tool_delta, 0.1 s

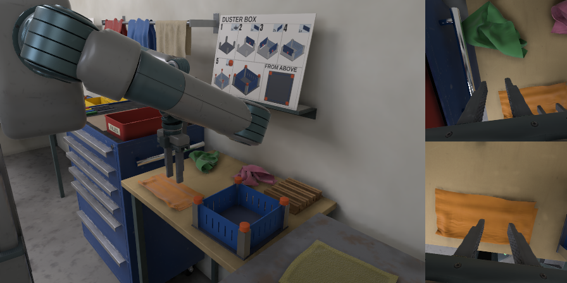R -132 510 988, 1 100 -1, 67 -1 -74, 50. L -130 416 1198, 0 100 0, 67 0 -74, 38. Base. Camera 1428, 0 36 93, 100 -1 0

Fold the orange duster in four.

R492474521500500500500 L500500500 B500500500
